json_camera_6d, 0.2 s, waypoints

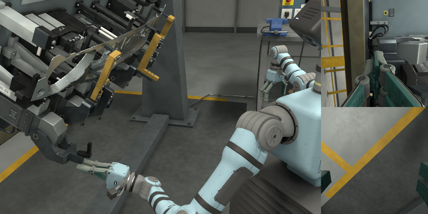R 568 -48 1485, 5 90 43, -88 24 -40, 120. L -253 193 969, -95 -31 4, 25 -83 -50, 0. Camera 1373, -5 -90 -43
{"right": {"position": [0.568, -0.048, 1.485], "rotation": [0.468, 0.355, -0.809, -0.882, 0.244, -0.403], "gripper": 0.120}, "left": {"position": [-0.253, 0.193, 0.969], "rotation": [-0.193, 0.464, -0.864, 0.249, -0.829, -0.501], "gripper": 0.000}}

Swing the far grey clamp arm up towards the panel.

{"right": {"position": [0.571, -0.049, 1.483], "rotation": [0.468, 0.360, -0.807, -0.882, 0.240, -0.405], "gripper": 0.120}, "left": {"position": [-0.243, 0.178, 0.958], "rotation": [-0.178, 0.471, -0.864, 0.286, -0.815, -0.504], "gripper": 0.000}}
